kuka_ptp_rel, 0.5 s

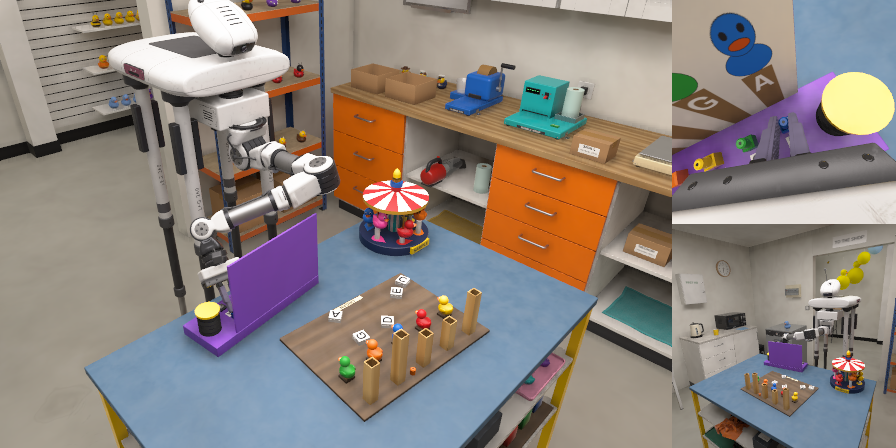R joints -5 97 104 123 -51 -90 -115, 613 -349 922, 64 -10 -76, -15 -99 0, 14. Torso joints 671. Base. Camera 1594 -923 1846, -61 60 -52, 70 71 0

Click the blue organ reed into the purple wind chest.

PTP_REL {A1 -0.27, A2 1.97, A3 -1.45, A4 0.68, A5 -2.16, A6 -0.15, A7 0.13}
GRIP(0.0)
SET_torso({t1 -2.2})
